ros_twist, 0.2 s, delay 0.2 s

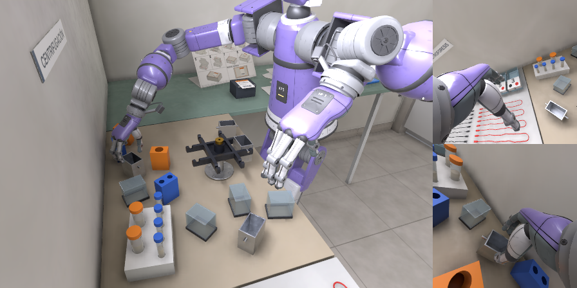R 555 -191 94, 0 0 -100, 97 24 0, 59, tips 15 10 124, 24 84 125, 6 84 125, -10 40 66. L 406 369 356, 0 0 -100, -100 0 0, 96, tips 15 12 123, 21 -106 124, 4 -106 125, -13 -107 122. Base. Camera 733 610 657, -46 -68 -56, -83 56 0

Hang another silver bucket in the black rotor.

right_twist: {linear: {x: 0.001, y: 0.001, z: -0.037}, angular: {x: 0.00, y: 0.00, z: 0.00}}
right_gripper: {position: 0.049}
right_thumb: {thumb_x: 0.000, thumb_y: 0.010, thumb_z: 0.000}
right_index: {index_x: 0.000, index_y: -0.010, index_z: 0.000}
right_middle: {middle_x: 0.000, middle_y: -0.010, middle_z: 0.000}
right_ring: {ring_x: 0.000, ring_y: 0.000, ring_z: 0.000}
left_twist: {linear: {x: 0.000, y: 0.000, z: 0.000}, angular: {x: 0.00, y: 0.00, z: 0.00}}
left_gripper: {position: 0.096}
left_thumb: {thumb_x: 0.000, thumb_y: 0.000, thumb_z: 0.000}
left_index: {index_x: 0.000, index_y: 0.000, index_z: 0.000}
left_middle: {middle_x: 0.000, middle_y: 0.000, middle_z: 0.000}
left_ring: {ring_x: 0.000, ring_y: 0.000, ring_z: 0.000}
cmd_vel: {linear: {x: 0.000, y: 0.000}, angular: {z: 0.00}}
